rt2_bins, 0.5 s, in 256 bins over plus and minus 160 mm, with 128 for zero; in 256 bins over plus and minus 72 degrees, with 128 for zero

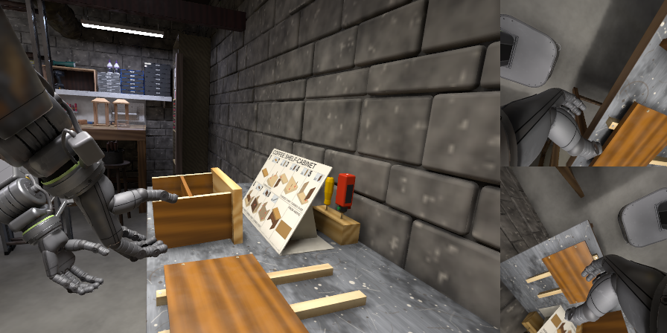R 485 -117 249, 90 37 -24, -22 -9 -97, 58, tips 13 4 105, 17 75 105, 4 75 106, -11 75 102, -23 76 91. L 368 86 80, 91 -35 -24, 23 -9 97, 58, tips 13 -4 104, 18 -75 106, 3 -75 105, -11 -75 102, -23 -76 91. Base. Camera 468 -502 406, 34 92 -19, 94 -34 5

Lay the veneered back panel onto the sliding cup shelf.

0 125 126 68 128 128 128 71 128 128 128 128 128 128 128 128 128 128 128 128 128 128 128 178 138 127 128 128 128 72 128 128 128 128 128 128 128 128 128 128 128 128 128 128 128 128 128 128
